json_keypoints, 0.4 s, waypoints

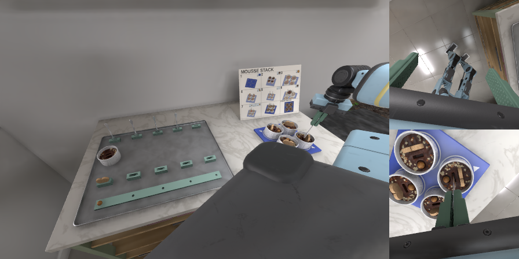R 176 -771 148, 1 -1 -100, -93 -37 0, 2. L 303 332 335, -1 0 -100, 49 -87 -1, 110. Base. Head -39 42. Camera 150 -53 536, 57 -47 -67, -64 -77 0
{"right": {"points": [175.0, -769.8, 268.4, 185.9, -766.7, 148.4, 165.4, -774.8, 148.4]}, "left": {"points": [304.1, 331.7, 454.9, 334.9, 275.4, 334.5, 270.9, 388.5, 335.4]}, "base": [0.0, 0.0, 0.000], "head": [-0.689, 0.733]}

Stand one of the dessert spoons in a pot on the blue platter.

{"right": {"points": [176.1, -768.4, 255.3, 185.7, -766.0, 135.3, 167.1, -773.2, 135.4]}, "left": {"points": [304.7, 331.1, 455.2, 335.5, 274.8, 334.8, 271.5, 388.0, 335.7]}, "base": [0.5, 0.0, 0.000]}
